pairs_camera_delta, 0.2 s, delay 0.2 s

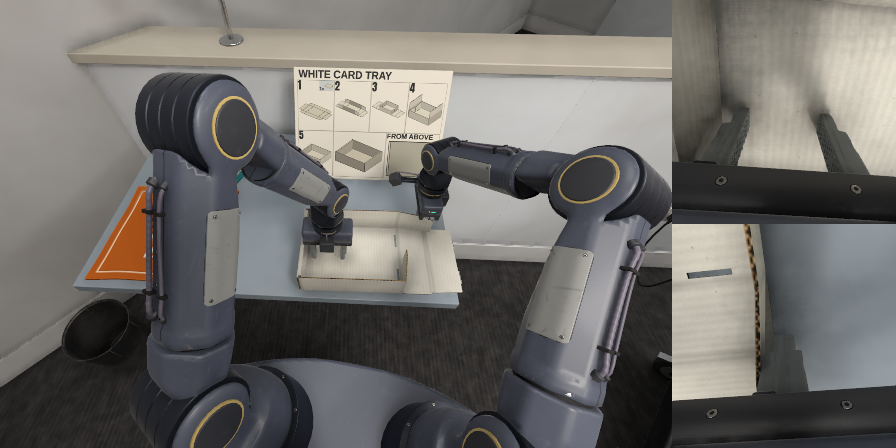R 221 -11 833, 0 58 81, 5 -81 58, 0. L -19 74 786, 0 59 81, 100 3 -2, 60. Base. Camera 695, 0 -59 -81

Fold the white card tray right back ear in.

R: position x=-4 y=+25 z=-17 rotation rx=-0.1 ry=+0.0 rz=+0.1 | L: position x=+0 y=+3 z=+6 rotation rx=+0.0 ry=+0.1 rz=+0.0 | base forward=+0 left=+0 turn_left=+0.0
